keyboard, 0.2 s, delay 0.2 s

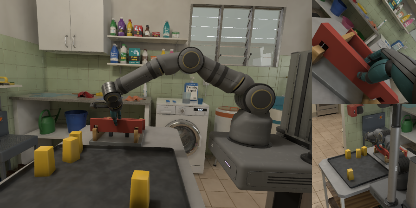R -182 219 786, 0 98 21, 0 -21 98, 14, tips 12 35 103, 20 62 107, 2 61 109. Base. Camera 325, 1 15 99, 100 -4 0

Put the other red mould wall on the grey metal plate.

> f8 x13
